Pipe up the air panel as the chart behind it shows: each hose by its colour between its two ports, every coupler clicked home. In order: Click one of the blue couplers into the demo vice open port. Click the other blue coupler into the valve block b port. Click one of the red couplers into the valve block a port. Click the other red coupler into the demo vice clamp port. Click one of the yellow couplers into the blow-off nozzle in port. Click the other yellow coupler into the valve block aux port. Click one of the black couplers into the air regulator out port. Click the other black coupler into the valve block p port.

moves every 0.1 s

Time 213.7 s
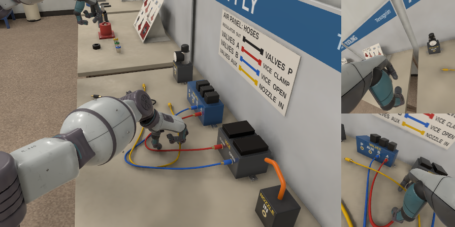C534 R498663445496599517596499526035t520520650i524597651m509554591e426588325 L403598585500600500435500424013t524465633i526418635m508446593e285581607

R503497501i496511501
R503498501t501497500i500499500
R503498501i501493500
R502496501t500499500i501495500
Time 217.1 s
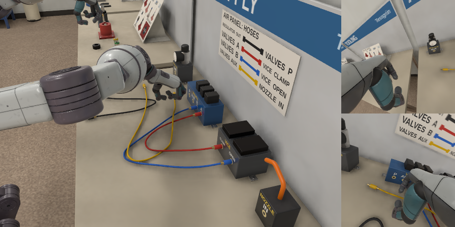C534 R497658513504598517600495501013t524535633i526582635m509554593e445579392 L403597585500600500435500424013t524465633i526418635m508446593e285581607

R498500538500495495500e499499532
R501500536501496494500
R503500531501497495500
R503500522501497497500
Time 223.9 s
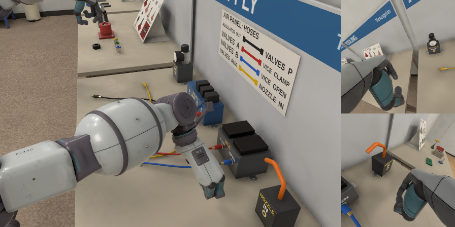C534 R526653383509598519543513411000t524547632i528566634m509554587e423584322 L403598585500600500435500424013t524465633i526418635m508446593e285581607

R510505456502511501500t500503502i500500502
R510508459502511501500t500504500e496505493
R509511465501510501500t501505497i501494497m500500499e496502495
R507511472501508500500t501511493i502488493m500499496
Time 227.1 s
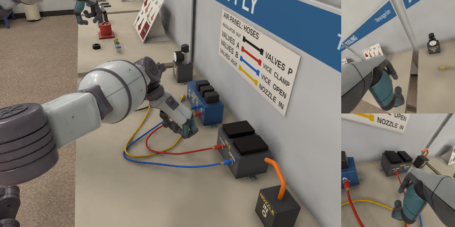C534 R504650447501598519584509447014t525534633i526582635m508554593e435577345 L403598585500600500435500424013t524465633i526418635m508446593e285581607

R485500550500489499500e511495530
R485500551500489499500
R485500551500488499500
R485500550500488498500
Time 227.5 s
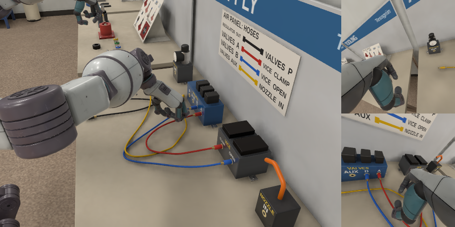C534 R497650470499598518592507462014t525534633i526582635m508554593e439575359 L403598585500600500435500424013t524465633i526418635m508446593e285581607

R485500550500489498500e508497533
R485500551500489499500e507496535
R485500551500488499500e506496536
R485500551501488499500
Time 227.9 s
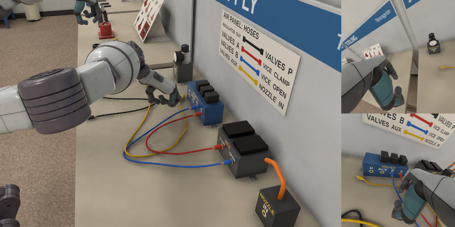C534 R491651489498599517597506477014t525534633i526582635m508554593e442573375 L403598585500600500435500424013t524465633i526418635m508446593e285581607

R485500550501489499500
R484500550501489499500
R485500550501489498500
R485500551500489498500e501501538
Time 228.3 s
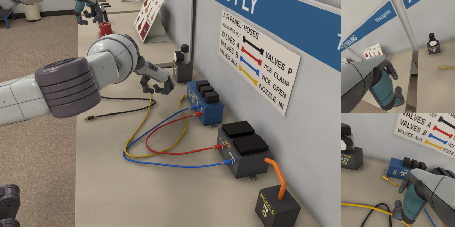C534 R483651514497599517600504495014t525534633i526582635m508554593e444574390 L403598585500600500435500424013t524465633i526418635m508446593e285581607

R485500551500488499500e499499538
R484500551501488499500
R485501550501489498500
R485503549501489498500
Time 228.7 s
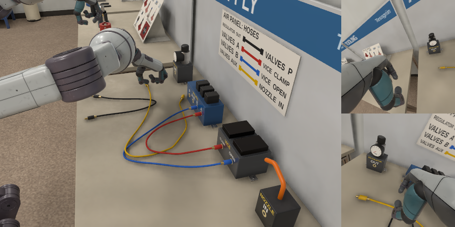C534 R476651536496599516599502513014t525534633i526582635m508554593e443575408 L403597585500600500435500424013t524465633i526418635m508446593e285581607

R486507547501488499500
R487513542502488499500
R490516534502490498500e497510525
R494514522501493499500
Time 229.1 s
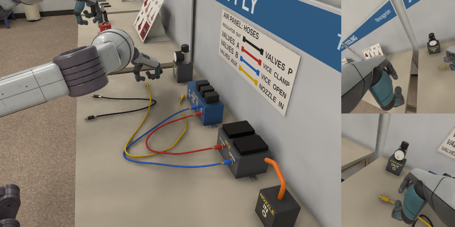C534 R471657553495599516596500529014t525534633i526582635m508554593e441580422 L403598585500600500435500424013t524465633i526418635m508446593e286582607

R497509511501496499500
R500504504
hold
R500500500
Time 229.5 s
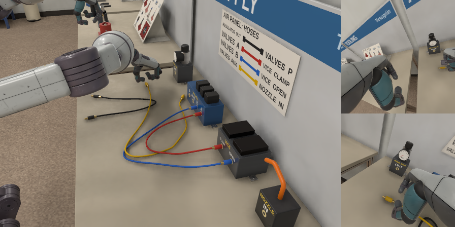C534 R470658555495599516595500531014t525534633i526582635m508554593e441581424 L403597585500600500435500424013t524465633i526418635m508446593e286582607

hold
hold
hold
R499504503
R497509507
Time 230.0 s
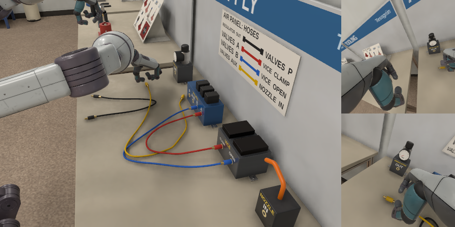C534 R470659556495599516595500531014t525534633i526582635m508554593e441582424 L403597585500600500435500424013t524465633i526418635m508446593e286582607

R496515510
R496517510
R498515507
R499512503
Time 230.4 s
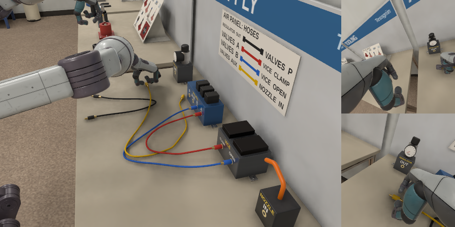C534 R469666560495599516595500531014t525534633i526582635m508554593e440586429 L403598585500600500435500424013t524465633i526418635m508446593e286582607

R499509502
R499506501t499502500i500498500
R500503501t500505500i501495500
R500502500t500505500
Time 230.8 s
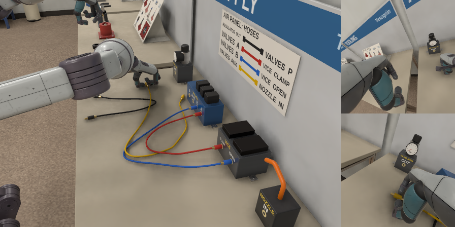C534 R468668560495599516595500531009t524537633i526579636m508554593e440587430 L403598585500600500435500424013t524465633i526418635m508446593e286582607

R500502500i501495500
Ri500495500
R500501500i500495500
Rt499502500i500495500
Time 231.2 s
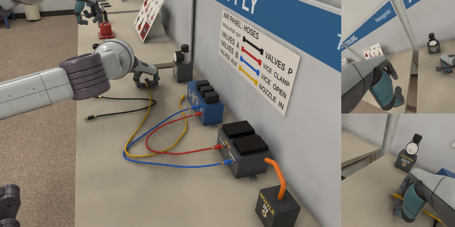C534 R468669560495599516595500531004t525540633i527573636m508554593e440588430 L403598585500600500435500424013t524465633i526418635m508446593e286582607

R500501500t500504500i501495500
R500501500t500500499i500499499
Rt501505497i501495497m500500498
Rt501511494i502489493m500499496
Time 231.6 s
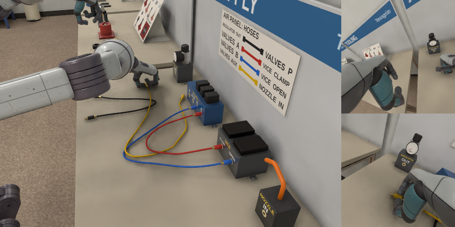C534 R468669560495599516595500531001t524541633i527571635m508554592e440588430 L403598585500600500435500424013t524465633i526418635m508446593e286582607

R500501500t502515493i503486492
Rm500500496
Rt502515494i502486493m500500496
Rm500500496
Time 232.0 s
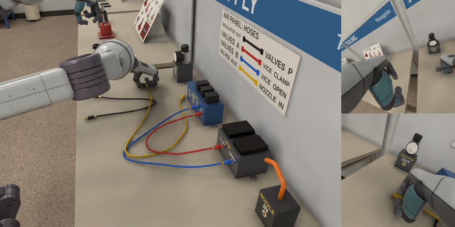C534 R468669560495599516595500531000t524542632i527570635m508554586e440588430 L403597585500600500435500424013t524465633i526418635m508446593e286582607

Rm500500496
R500499500m500500496
R500496500
R500491500t503515493m500500497
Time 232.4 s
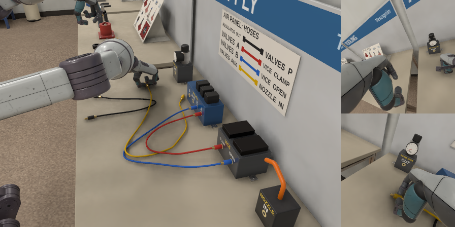C534 R468668560495599516595500531000t523542633i527570635m508554582e440587430 L403598585500600500435500424013t524465633i526418635m508446593e286582607

R500486500
R500480497m500501498
R500470491500500501500
R500461485m500502498
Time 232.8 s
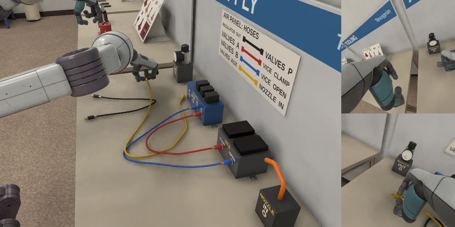C534 R468657558495598517595500531000t523542633i527570635m508555580e440583427 L403598585500600500435500424013t524465633i526418635m508446593e286582607

R501457481501502502500
R501457479501506502500e499475480
R502460479502512502500e497474484
R501463480502516502500e495474487
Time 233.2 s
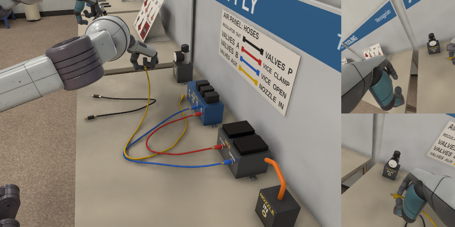C534 R469641550495598520598501522000t523542632i527570635m508556578e440572418 L403597585500600500435500424013t524465633i526418635m508446593e285581607

R502467478502518502500e495478489
R503467477502518502500
R503469474502518502500
R504469473503518501500
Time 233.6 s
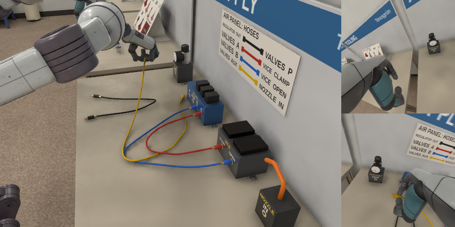C534 R470625538499597526600504492000t523542632i527570635m508556578e439563412 L403598585500600500435500424013t524465633i526418635m508446593e285581607

R504471472503518500500
R505474470503517500500
R506475467503517500500
R508475463503518501500
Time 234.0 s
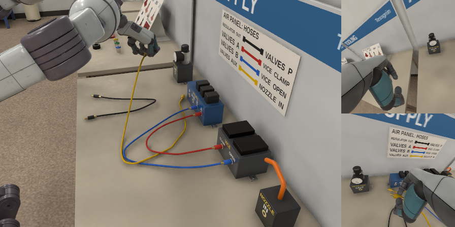C534 R473614527505595531595504470000t523542632i527570635m508556578e437557403 L403598585500600500435500424013t524465633i526418635m508446593e285581607

R508476461503519500500e494484478
R509478459503519500500
R509480457502518499500
R511482455502518499500
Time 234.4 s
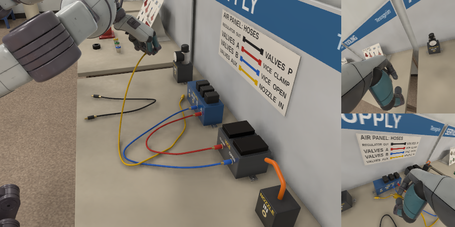C534 R478603507516593533582506443000t523542632i527570635m508556578e435552392 L403598585500600500435500424013t524465633i526418635m508446593e285581607

R512484453502518500500
R513486451502519500500e494492474
R513488450501519499500t504515493
R513489450501518499500
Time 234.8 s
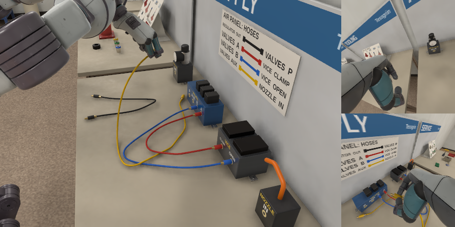C534 R483597488525591532566508425000t524542633i527570635m508556578e433549379 L403598585500600500435500424013t524465633i526418635m508446593e285581607

R514491450501518500500
R515494450500517500500
R515497450500517500500e494499476
R515498450500517501500
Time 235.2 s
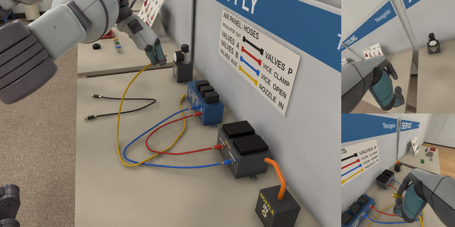C534 R491594464534590526542510410000t524542633i527570635m508556578e431549367 L403598585500600500435500424013t524465633i526418635m508446593e285581607

R515498450500515501500
R516501449500513501500
R516504449500510501500
R517505450500508502500e493508471
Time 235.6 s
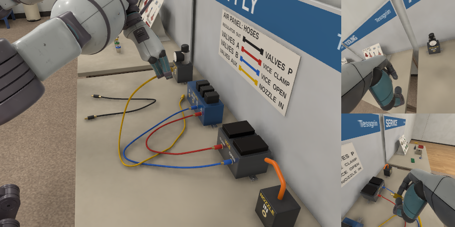C534 R498595441536591521526512404000t524542633i527570635m508556578e429553354 L403598585500600500435500424013t524465633i526418635m508446593e285581607

R517507450499507502500e492508471
R516508450499506502500e492511471
R516511451500506503500e493513473
R517513452500507503500e493513475
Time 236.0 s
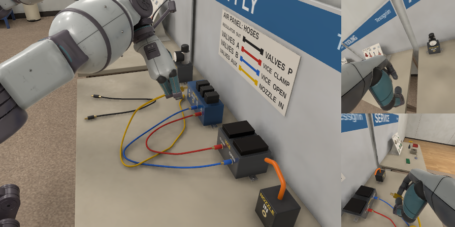C534 R505599420534592517516513402000t524542633i527570635m508556578e426558342 L403597585500600500435500424013t524465633i526418635m508446593e285581607

R518516452500507503500e494513478
R517519452500506504500
R517521453500503504500
R517524455501500504500
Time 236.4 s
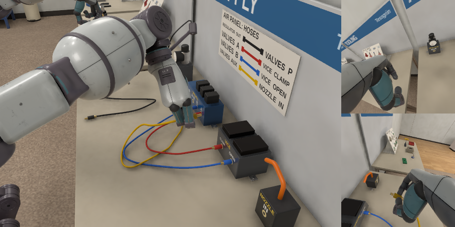C534 R513607399530594516508514401000t525542633i527570635m508556578e423564332 L403598585500600500435500424013t524465633i526418635m508446593e285581607

R517527458501498505500
R517530460500496505500e493515482
R517534462500495504500e493515483
R516537464500494504500e494517484
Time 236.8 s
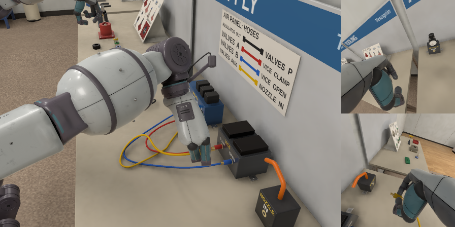C534 R520622382521596518513516402000t525542633i527570635m508556578e421572323 L403598585500600500435500424013t524465633i526418635m508446593e285581607

R515540468500494504500
R514542472501494504500
R514544475501495503500
R513544478500496502500
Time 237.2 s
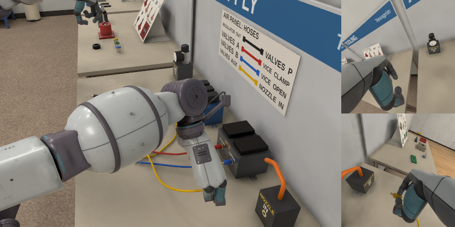C534 R526640370513597520520518404000t525542633i527570635m508556578e420580319 L403598585500600500435500424013t524465633i526418635m508446593e285581607

R511542482499497502500e500512497
R509539485e501509499
R508533488500499500500
R506527491
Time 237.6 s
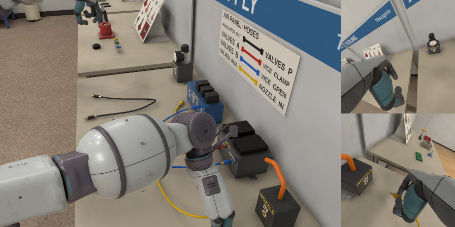C534 R530656363510597520522517404000t525542633i527570635m508556578e421585318 L403598585500600500435500424013t524465633i526418635m508446593e285581607

R504515495
R501505498
R500500500
hold
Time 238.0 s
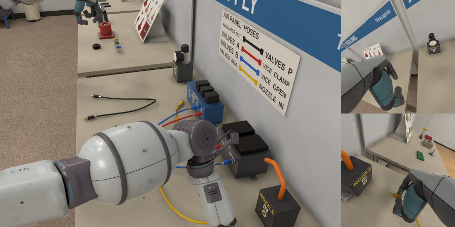C534 R531659362511597520522517404000t525542633i527570635m508556578e421587318 L403597585500600500435500424013t524465633i526418635m508446593e285581607

R500500501
hold
hold
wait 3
R509501501500499500500
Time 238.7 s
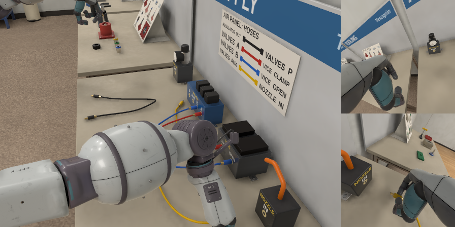C534 R531659362511597520522517404000t525542633i527570635m508556578e421587318 L403598585500600500435500424013t524465633i526418635m508446593e285581607

R520502503500498500500
R531504506500497500500
R536504507499497499500
R533503506499498499500
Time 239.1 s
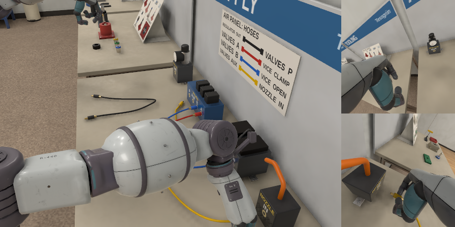C534 R543661365510597520526517405000t525542633i527570635m508556578e428587328 L403598585500600500435500424013t524465633i526418635m508446593e285581607

R524501505
R514499503e508499514
R506499501e503498506
Re500498501
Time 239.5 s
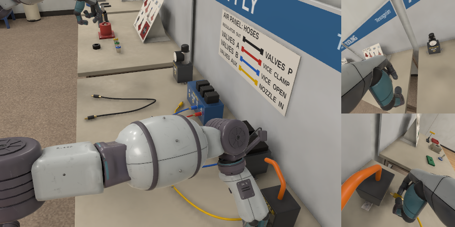C534 R550661366510597520526517405000t525543633i527570635m508556578e432587335 L403597585500600500435500424013t524465633i526418635m508446593e285581607

hold
hold
hold
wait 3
R502500500
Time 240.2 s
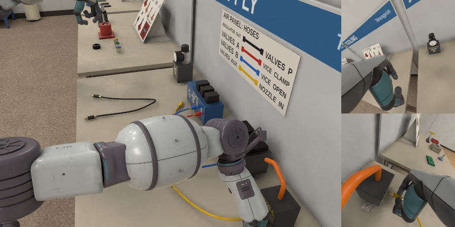C534 R550661366510597520526517405000t525543633i527570635m508556578e432587335 L403598585500600500435500424013t524465633i526418635m508446593e285581607

R503501501
R505501502
R507500502
R508499503500499500500
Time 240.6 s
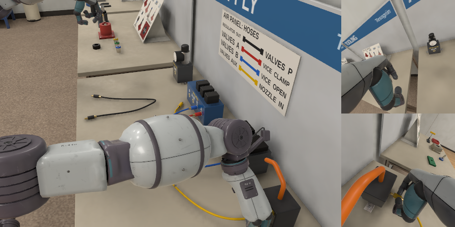C534 R552661367510597520526517405000t526543633i527570635m508556578e433588337 L403598585500600500435500424013t524465633i526418635m508446593e285581607

R507499502
R505500501500499500500
R503500500
R502500500
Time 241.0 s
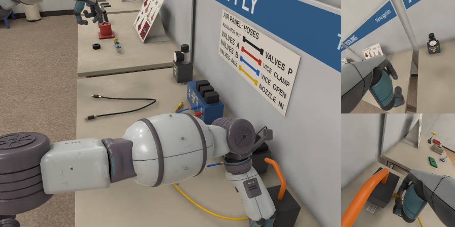C534 R554661367510597520527517405000t525543633i527570635m508556578e434588339 L403597585500600500435500424013t524465633i526418635m508446593e285581607

hold
hold
R503499501
R504499502t502511496i502489494
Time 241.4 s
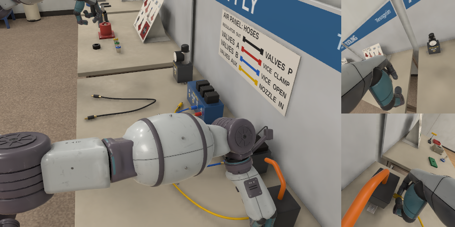C534 R555660367510597520528517405000t525543633i527570635m508556578e435588340 L403597585500600500435500424013t524465633i526418635m508446593e285581607

R502500502500499500500t501504499i501496498
R499500501t500499500i501500500
R495501499i500501500
R490502498t500499499
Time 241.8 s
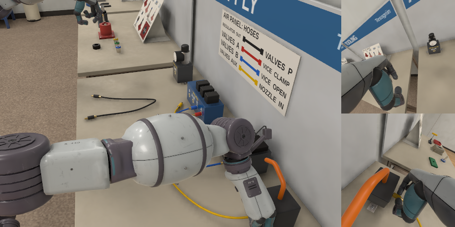C534 R553661368510597520528517406002t525541633i527571636m508556578e434588339 L403598585500600500435500424013t524465633i526418635m508446593e285581607

R488502497i500501499
R489502497t499503499i500497498m500498514
R494501499t500510497i501491496m500498512
Rt501515494i502487493m500500505
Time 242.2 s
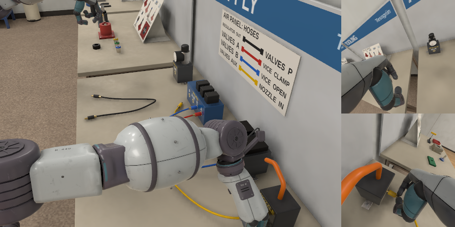C534 R550661367510597520528517406000t525544632i528568634m508554589e432588334 L403597585500600500435500424013t524465633i526418635m508446593e285581607

R501500501500500501500t501514494i502488494m500500496
R502500501t501510496i502491496
R503498501t501507497i501493497m500500496
R504497501t501505498i501495498
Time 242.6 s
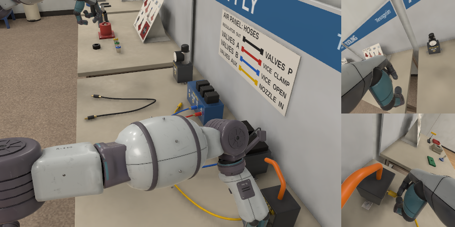C534 R550661367509598520528517405000t524546632i528568635m509554584e432588335 L403597585500600500435500424013t524465633i526418635m508446593e285581607

R505498502t500503499i500497499m500501499
R506499503t500502499m500500502
R508500504t501503499m500500503
R508500505
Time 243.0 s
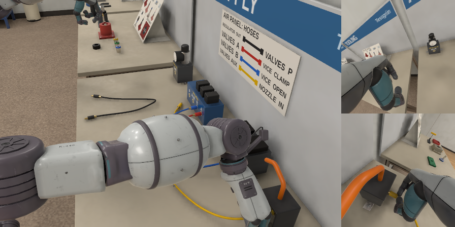C534 R551661367509598520528517405000t524546633i527568635m509554585e433588337 L403597585500600500435500424013t524465633i526418635m508446593e286581607

R509500506
R510500506t501504498i501495497m500500501
Rt501505498i501494497
Ri501493497
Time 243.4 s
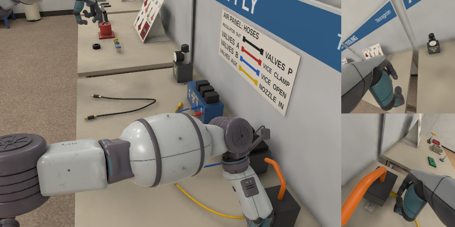C534 R552660367509598520527517405000t524546633i527569636m509554586e434588338 L403597585500600500435500424013t524465633i526418635m508446593e286581607

Rt501506498m500500499
Rt501506497i502492496
Rt501507497i502491496
R504502503i502490495m500500499
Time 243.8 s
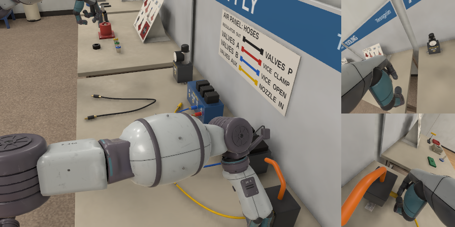C534 R552660367509598520527517405000t524547633i527569636m509554585e434588338 L403597585500600500435500424013t524465633i526418635m508446593e285581607

R502502502
R499502501t501508496i502489495m500500498
R497501500
Rt501510495i502488494
